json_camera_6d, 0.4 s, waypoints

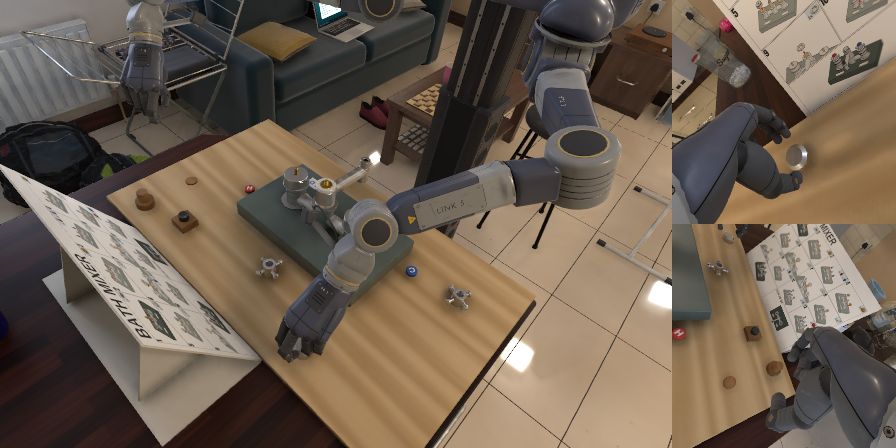R -366 -228 897, -7 68 73, 3 73 -68, 29, tips 16 16 107, 16 77 107, 7 44 74, -10 40 66, -21 39 60. L -53 191 717, -9 69 72, 68 -49 55, 46, tips 15 -16 124, 23 -77 125, 6 -77 125, -10 -40 66, -21 -39 59. Base. Camera 713, 7 -68 -73
{"right": {"position": [-0.366, -0.228, 0.897], "rotation": [0.997, 0.025, 0.071, 0.031, 0.729, -0.683], "gripper": 0.029, "thumb": [0.016, 0.016, 0.107], "index": [0.016, 0.077, 0.107], "middle": [0.007, 0.044, 0.074], "ring": [-0.010, 0.040, 0.066], "little": [-0.021, 0.039, 0.060]}, "left": {"position": [-0.053, 0.191, 0.717], "rotation": [-0.729, -0.536, 0.425, 0.679, -0.486, 0.550], "gripper": 0.046, "thumb": [0.015, -0.016, 0.124], "index": [0.023, -0.077, 0.125], "middle": [0.006, -0.077, 0.125], "ring": [-0.010, -0.040, 0.066], "little": [-0.021, -0.039, 0.059]}, "base": [0.000, 0.000, 0.000]}

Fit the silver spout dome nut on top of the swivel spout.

{"right": {"position": [-0.366, -0.228, 0.897], "rotation": [0.997, 0.021, 0.078, 0.038, 0.731, -0.682], "gripper": 0.029, "thumb": [0.015, 0.017, 0.107], "index": [0.016, 0.077, 0.108], "middle": [0.007, 0.044, 0.074], "ring": [-0.010, 0.040, 0.066], "little": [-0.021, 0.039, 0.060]}, "left": {"position": [-0.055, 0.209, 0.736], "rotation": [-0.724, -0.540, 0.430, 0.684, -0.481, 0.547], "gripper": 0.046, "thumb": [0.015, -0.016, 0.125], "index": [0.023, -0.078, 0.126], "middle": [0.006, -0.078, 0.126], "ring": [-0.010, -0.040, 0.067], "little": [-0.021, -0.039, 0.059]}, "base": [0.000, 0.000, 0.000]}
